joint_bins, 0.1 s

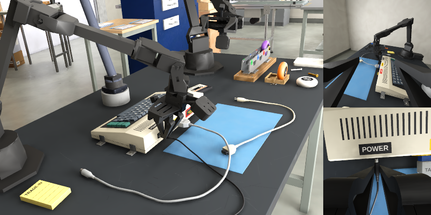R joints 43 29 87 8 75 36, 356 -154 33, -21 -2 -98, -7 100 0, 9. L joints 22 -21 144 106 55 57, 298 201 236, 26 -96 -13, -96 -27 5, 66. Camera 835 -722 442, -60 69 -41, 78 62 -8

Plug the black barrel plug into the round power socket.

128 127 130 129 127 129 0 128 128 128 128 128 128 255
